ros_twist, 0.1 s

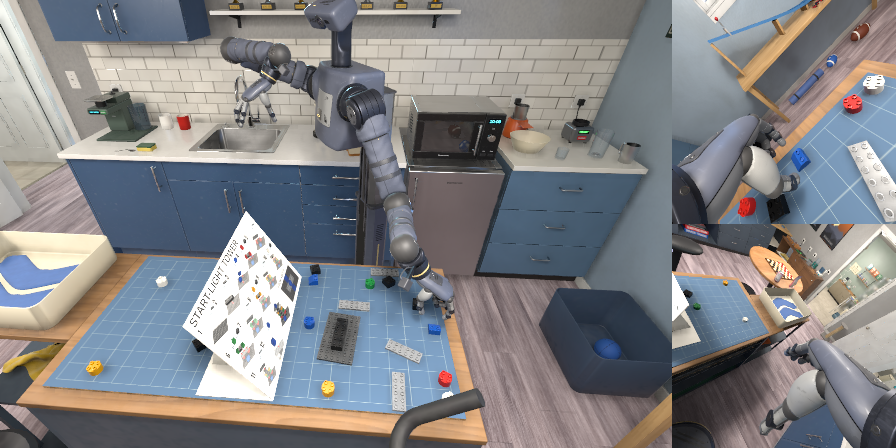R 373 11 447, 0 0 -100, 100 0 0, 96, tips 15 -12 123, 21 106 124, 4 106 125, -13 107 122, -28 104 102. L 103 717 81, 1 1 -100, 74 -67 0, 30, tips 15 -16 124, 15 -77 125, 6 -44 74, -10 -41 66, -21 -39 60. Base. Camera 599 1169 819, -33 -75 -57, -91 41 -1

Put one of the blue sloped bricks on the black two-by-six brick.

right_twist: {linear: {x: 0.000, y: 0.000, z: 0.000}, angular: {x: 0.00, y: 0.00, z: 0.00}}
right_gripper: {position: 0.096}
right_thumb: {thumb_x: 0.000, thumb_y: 0.000, thumb_z: 0.000}
right_index: {index_x: 0.000, index_y: 0.000, index_z: 0.000}
right_middle: {middle_x: 0.000, middle_y: 0.000, middle_z: 0.000}
right_ring: {ring_x: 0.000, ring_y: 0.000, ring_z: 0.000}
right_little: {little_x: 0.000, little_y: 0.000, little_z: 0.000}
left_twist: {linear: {x: -0.028, y: 0.013, z: -0.026}, angular: {x: -0.03, y: -0.02, z: 0.42}}
left_gripper: {position: 0.030}
left_thumb: {thumb_x: 0.000, thumb_y: 0.000, thumb_z: 0.000}
left_index: {index_x: 0.000, index_y: 0.000, index_z: 0.000}
left_middle: {middle_x: 0.000, middle_y: 0.000, middle_z: 0.000}
left_ring: {ring_x: 0.000, ring_y: 0.000, ring_z: 0.000}
left_little: {little_x: 0.000, little_y: 0.000, little_z: 0.000}
cmd_vel: {linear: {x: 0.000, y: 0.000}, angular: {z: 0.00}}
